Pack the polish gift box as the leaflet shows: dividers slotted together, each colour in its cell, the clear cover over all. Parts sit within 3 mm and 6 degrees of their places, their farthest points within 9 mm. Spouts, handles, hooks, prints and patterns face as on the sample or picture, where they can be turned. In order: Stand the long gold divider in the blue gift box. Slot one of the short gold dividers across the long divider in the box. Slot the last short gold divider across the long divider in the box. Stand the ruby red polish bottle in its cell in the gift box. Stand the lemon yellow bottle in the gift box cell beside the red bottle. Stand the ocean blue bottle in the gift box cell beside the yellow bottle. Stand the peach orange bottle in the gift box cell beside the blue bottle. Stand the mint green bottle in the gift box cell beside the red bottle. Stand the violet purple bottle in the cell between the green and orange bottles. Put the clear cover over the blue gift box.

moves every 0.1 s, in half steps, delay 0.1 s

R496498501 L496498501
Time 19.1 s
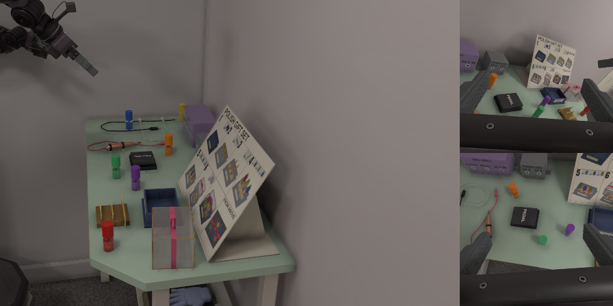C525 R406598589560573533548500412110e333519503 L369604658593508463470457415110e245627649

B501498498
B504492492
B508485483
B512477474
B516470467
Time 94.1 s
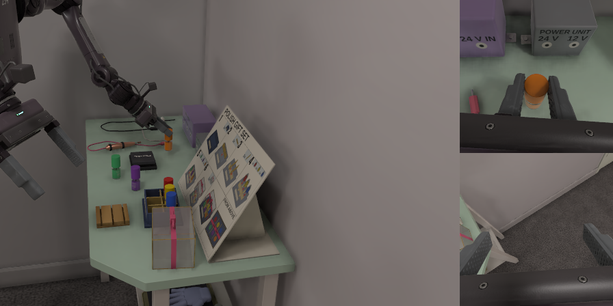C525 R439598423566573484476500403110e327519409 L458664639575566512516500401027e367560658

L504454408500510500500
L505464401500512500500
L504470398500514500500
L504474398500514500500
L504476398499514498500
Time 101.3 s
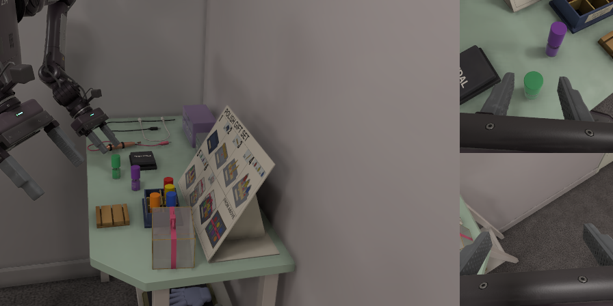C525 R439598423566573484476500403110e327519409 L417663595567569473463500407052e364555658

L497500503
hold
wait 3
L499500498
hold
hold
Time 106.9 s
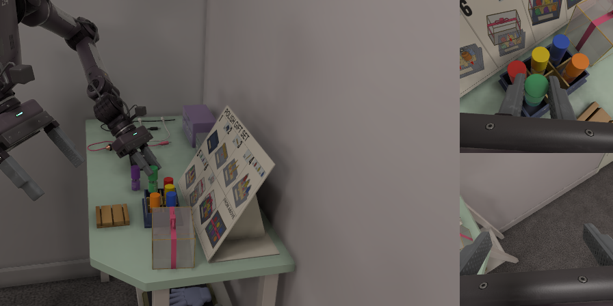C525 R439598423566573484476500403110e327519409 L457660553564570467454500411026e384587646

L499516502
L498524501
L498530501
L498528501
L496522501
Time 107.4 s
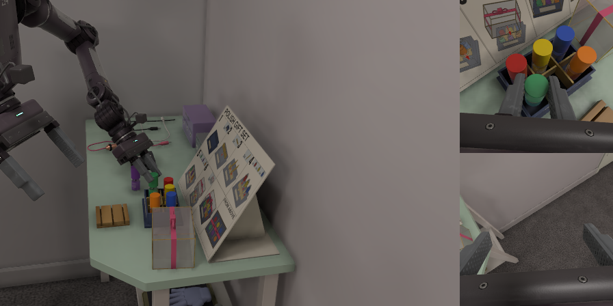C525 R439598423566573484476500403110e327519409 L457666553564570467454500411026e384589644

L497516503
L498512501
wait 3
L498500501500500500510
L498500501500500500507
hold
hold
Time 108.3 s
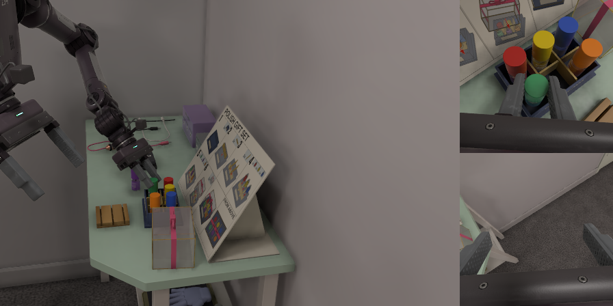C525 R439598423566573484476500403110e327519409 L457670553564570467454500411026e384591643

hold
hold
hold
hold
L499484502
L499468502500500500519
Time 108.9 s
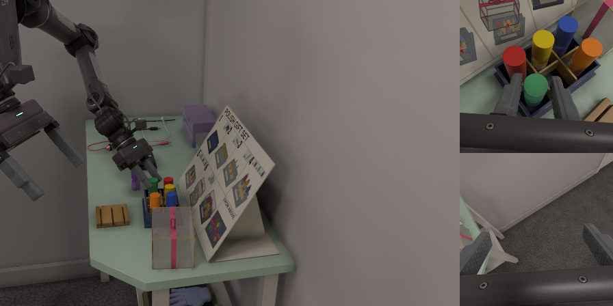C525 R439598423566573484476500403110e327519409 L457670553563570467454500411033e384591643

L499450502
L492440508
L469452533498494501500
L445474558498486501500
L430500572499482498500
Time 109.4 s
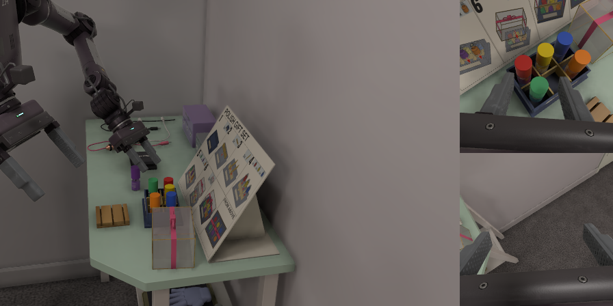C525 R439598422566573484476500403110e327519409 L453657558564570469457500410052e381583648

L429520577499482498500
L439526568499484498500
L450524555502486499500
L466518536
L480512520500498500500
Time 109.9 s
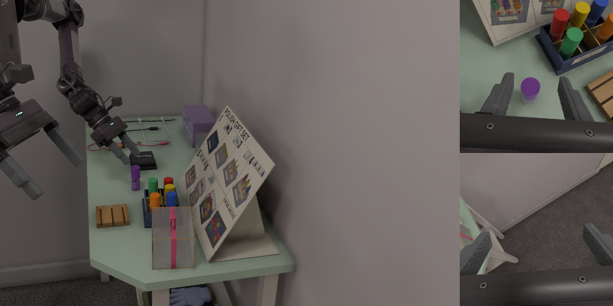C525 R439598423566573484476500403110e327519409 L437662576569570479470500404052e371574654

L489506511
hold
hold
hold
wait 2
L499500498
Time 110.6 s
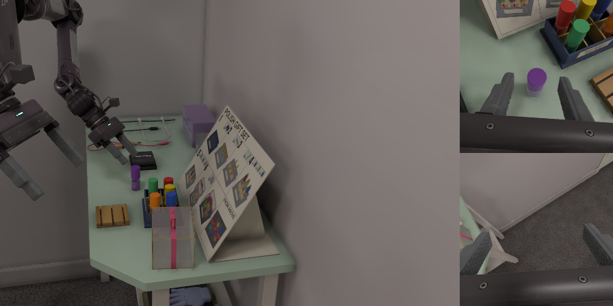C525 R439598423566573484476500403110e327519409 L436663578569569479471500404052e370572655

hold
hold
hold
L506510498
L515520496500498500500
L519528493
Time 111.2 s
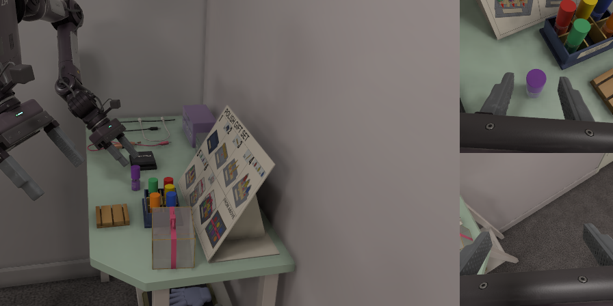C525 R439598423566573484476500403110e327519409 L437665577569569479471500404052e370574655

L517530493
L512526497
L506520498
L502510499
hold
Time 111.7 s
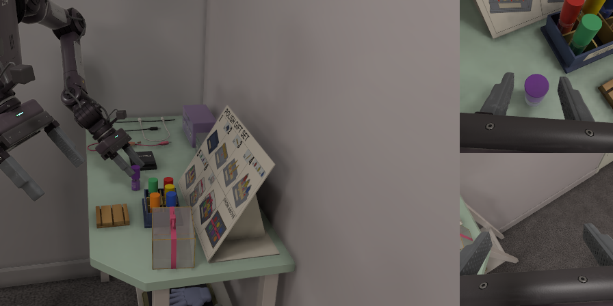C525 R439598423566573484476500403110e327519409 L441672576569569479471500404052e372581652

hold
L498498501499500498471
hold
hold
hold
hold
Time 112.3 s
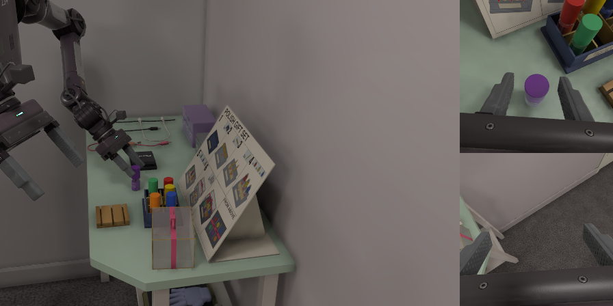C525 R439598423566573484476500403110e327519409 L441672576569569479471500404051e372581652

hold
hold
hold
hold
L498498501500500500496
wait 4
L498486501
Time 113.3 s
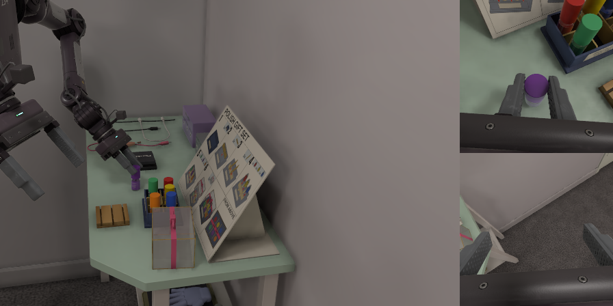C525 R439598423566573484476500403110e327519409 L441672576569569479471500404026e372581652

L498470501
L501448496500498500500
L505430488500494500500
L516420473500488500500
L527420455500484500500
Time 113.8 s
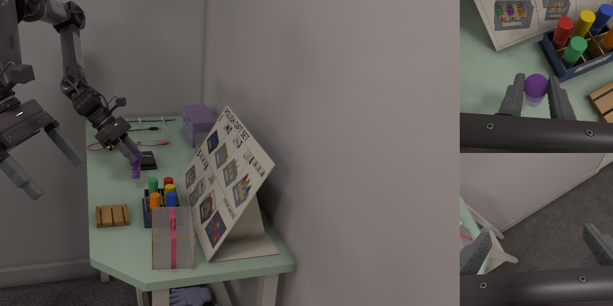C525 R439598423566573484476500403110e327519409 L443657573570569483476500403026e372576654

L535430439500482500500
L543444428500482500500e552570455
L547464421500482500500
L547484421500482500500
L541518427500482500500
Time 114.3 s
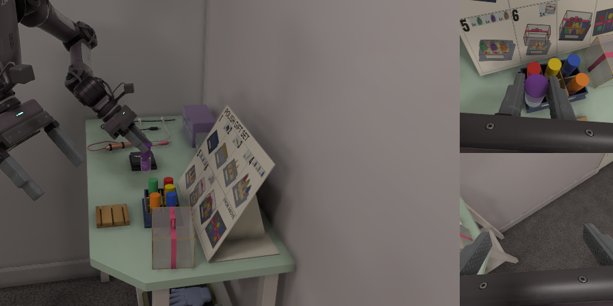C525 R439598423566573484476500403110e327519409 L453644555572570494492500400026e383590644

L532548442499484498500
L520560466499488498500
L507560486500492500500
L497546497
L494526502
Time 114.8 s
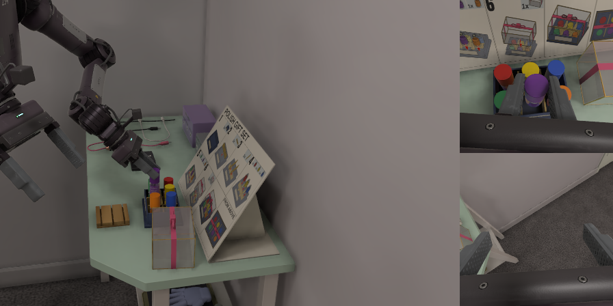C525 R439598422566573484476500403110e327519409 L460658544572569503504500400026e401599625

L495512503500500500500
hold
hold
L498498501
hold
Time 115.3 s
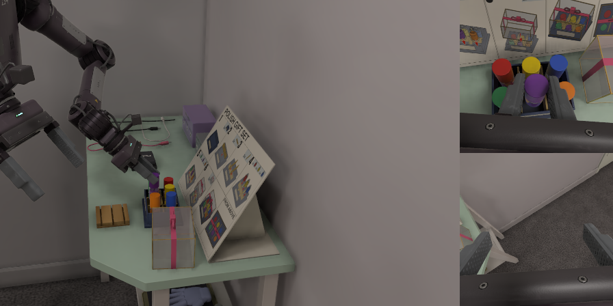C525 R439598422566573484476500403110e327519409 L460660544572569503504500400026e401600624

hold
hold
L497498505
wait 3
L498506501
L498516501
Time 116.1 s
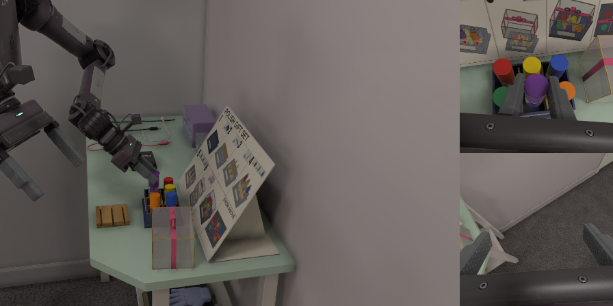C525 R439598422566573484476500403110e327519409 L460660544572569503504500400026e401599625

L496526501
L498530501
L498526501
L496522501
L497516503
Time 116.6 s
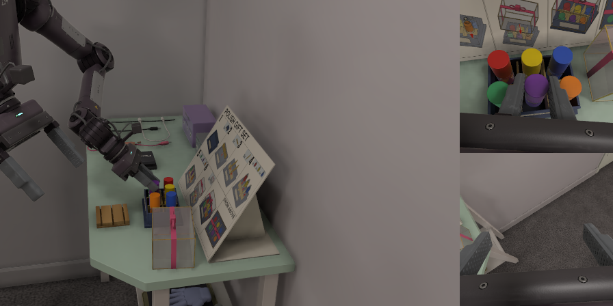C525 R439598422566573484476500403110e327519409 L460667544572569503504500400026e400602622

L499512502
L498506501
hold
hold
L499500502498500501510
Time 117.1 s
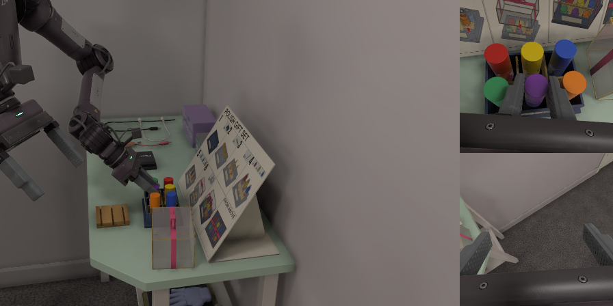C525 R439598422566573484476500403110e327519409 L460670544572569503504501400026e400602622

L499500502498500501507
L497500503500500500500
hold
hold
hold
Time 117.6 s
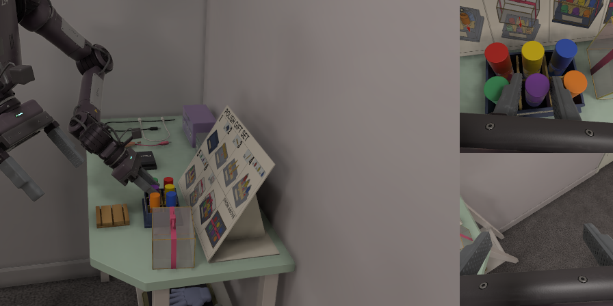C525 R439598422566573484476500403110e327519409 L460670544572569503504500400033e400602622

L498498501
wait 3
L499486502
L499470502500500500506
L498452501
L499442498500504500500e497492513
L505448488499514498500e480502518
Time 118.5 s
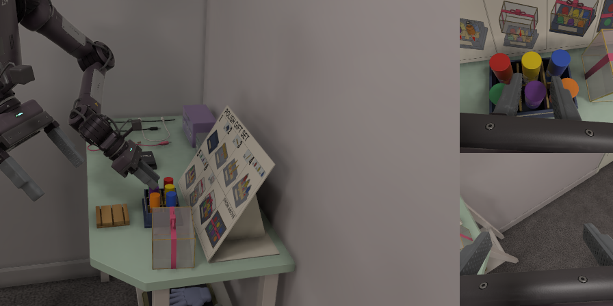C525 R439598422566573484476500403110e327519409 L460662543572569503503500400033e401600624

L510462477499526498500e466508519
L513476472499534498500e463510518
L513486472499536498500e467508515
L511492470499536496500e476506511
L511494470499536496500e488500507
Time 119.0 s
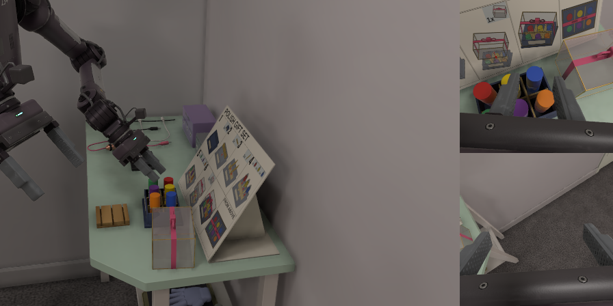C525 R439598422566573484476500403110e327519409 L463654536571568483476500403039e393602629

L511496470498536499500
L511496470498534499500
L511498470499534498500
L511498470499536498500
L509498471498536499500
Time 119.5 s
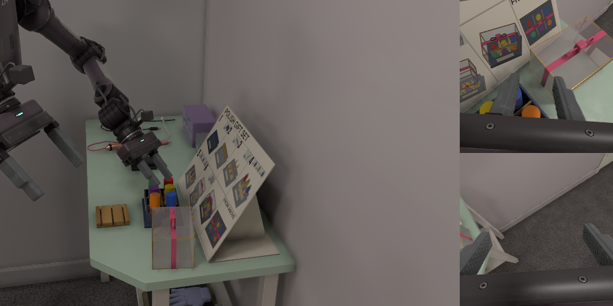C525 R439598422566573484476500403110e327519409 L467654527561566457442501419039e394600630

L509500473498536499500
L509500473498536499500
L509500473498536499500
L509500473498534499500
L507502471498534501500
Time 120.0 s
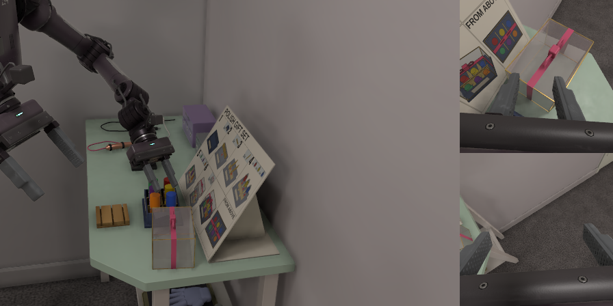C525 R439598422566573484476500403110e327519409 L470654518544565437418500443039e401598627

L507502473500536500500
L507502473498536499500
L506502476498534499500
L506502476498534499500
L508500475498530501500
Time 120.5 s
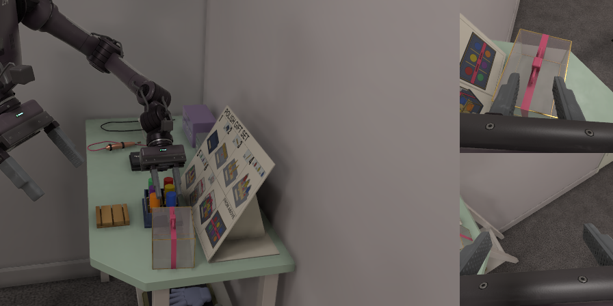C525 R439598422566573484476500403110e327519409 L473655510521563425404500473039e411595618

L508502477500522500500
L509502481500514500500
L506502484
L502500491499502498500
hold
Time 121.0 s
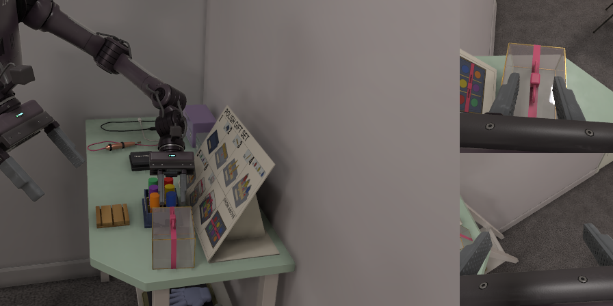C525 R439598422566573484476500403110e327519409 L475656505511563423401500485039e416593611

hold
hold
L500508494
L502518483
L502524477
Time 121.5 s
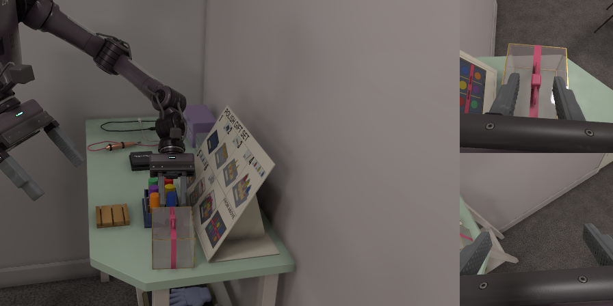C525 R439598423566573484476500403110e327519409 L475658503511563423401500485039e417594609

L503528481
L500524485
L498516492
L498508499
hold
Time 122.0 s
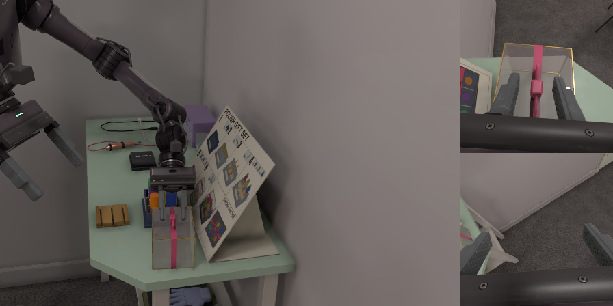C525 R439598422566573484476500403110e327519409 L476664499511563423401500485039e418596604

L499498502
L499498502501500502469
hold
hold
L499498502
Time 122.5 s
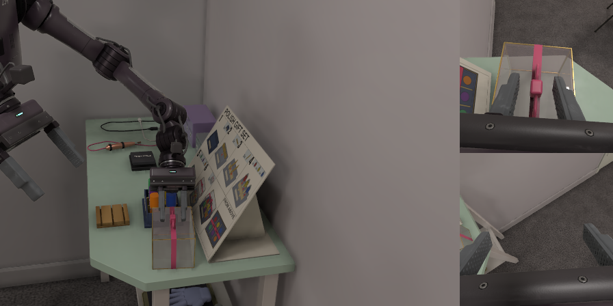C525 R439598422566573484476500403110e327519409 L476664499511563423401499485037e418596603

hold
hold
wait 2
L499484502499500498495
L499468502
L497442505
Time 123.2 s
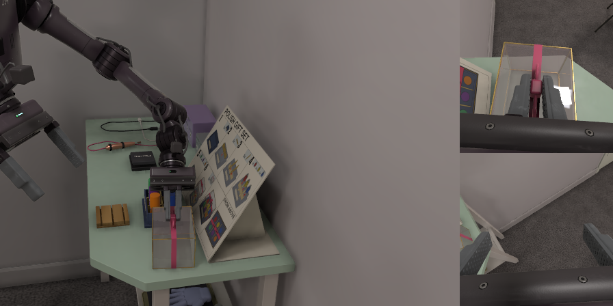C525 R439598422566573484476500403110e327519409 L476662499511563423401500485013e418595605

L493422512498498501504
L490410532
L485414552500498500500e488478555
L478432572500496500500
L470456589
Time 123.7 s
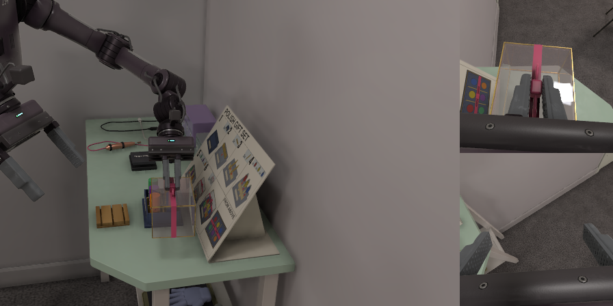C525 R439598422566573484476500403110e327519409 L475643505513563423401500484013e417590615

L468480598500498500500
L469496599501496502500
L470506597
L470514591498498501500
L477526570
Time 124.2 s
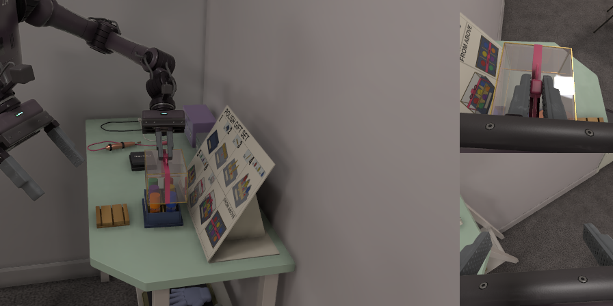C525 R439598423566573484476500403110e327519409 L467638532515563424402500480013e403584636

L484536548
L490546525
L498548509
L498538501502498499500
L498524499
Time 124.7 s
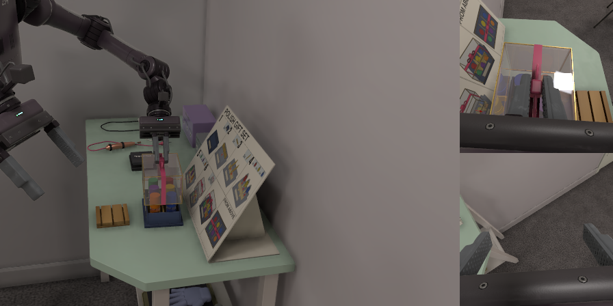C525 R439598423566573484476500403110e327519409 L464650543516563424402499479013e396584641

L496512501
hold
hold
hold
hold
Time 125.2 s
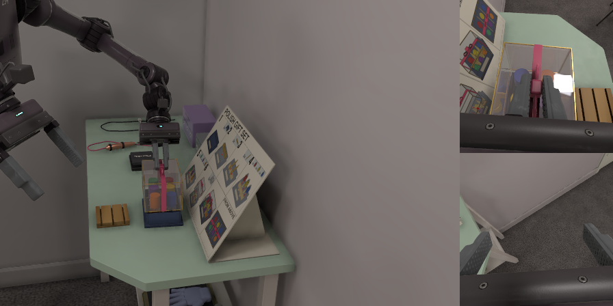C525 R439598423566573484476500403110e327519409 L463652543516563424402500479013e396585641

hold
L500498500
hold
hold
L498498501
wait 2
L498500501
L498504499
L496508499
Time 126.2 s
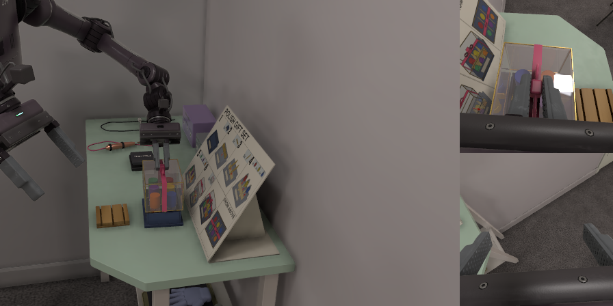C525 R439598423566573484476500403110e327519409 L464652543516563424402500479013e396585640

L496510501
L498510501
L498508501
L498510501
L498510501498500501500
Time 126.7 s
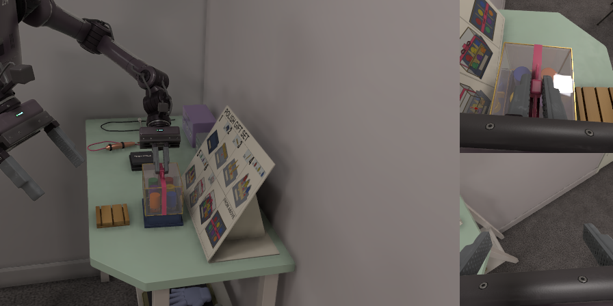C525 R439598423566573484476500403110e327519409 L464655543516563424402500479013e396586640

L498510501
L498512501
L498512501
L498512501
L498510501
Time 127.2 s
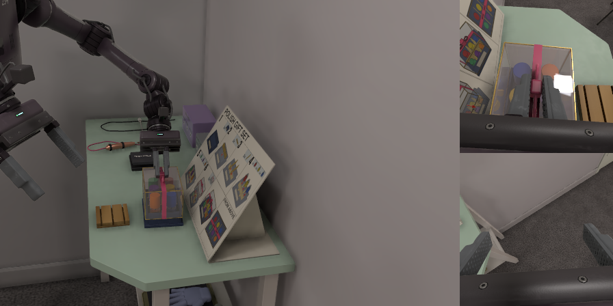C525 R439598423566573484476500403110e327519409 L464658543516563424402499479013e396587639

L498510501
L498512501
L498512499
L498510499
L498510501
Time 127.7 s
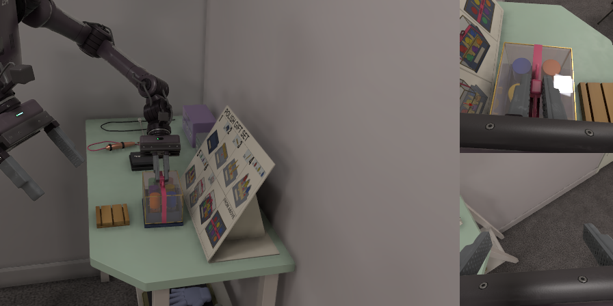C525 R439598423566573484476500403110e327519409 L464661543516563424402499479013e396589638

L498510501
hold
L498508501
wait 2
L498504501
L498500501500500500517
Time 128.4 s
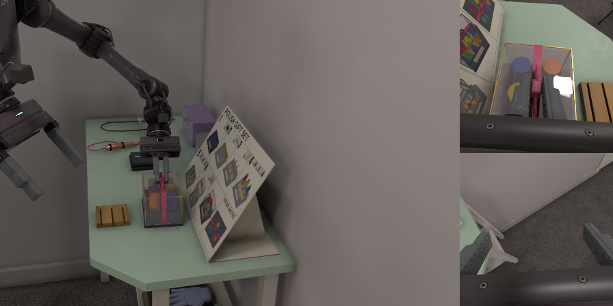C525 R439598423566573484476500403110e327519409 L464662543516563424402500479013e396589638

hold
hold
hold
hold
hold
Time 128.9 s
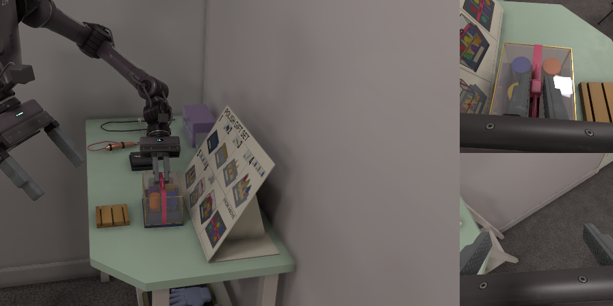C525 R439598423566573484476500403110e327519409 L464662543516563424402499479029e396589638

hold
hold
L499486502
L497472503500500500520
L495452512
